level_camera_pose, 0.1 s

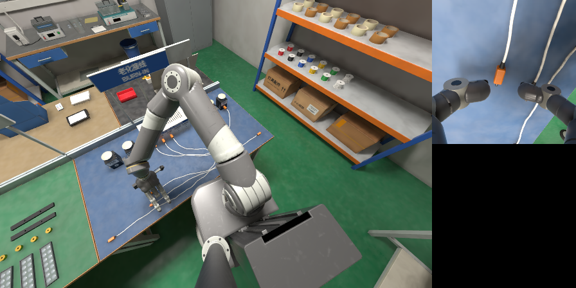R -365 850 191, -10 98 -17, 70 -5 -71, 32, tips 0 -29 158, 30 122 159, 0 27 160, -30 125 157. Base. Camera 1698, 0 86 50, 100 0 0
R409713298490598483570495429032t500500500i500500500m500500500r500500500 B500500500

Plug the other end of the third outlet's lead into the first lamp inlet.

R409717298491598483571495429025t500503500i500501499m500497499r500498502
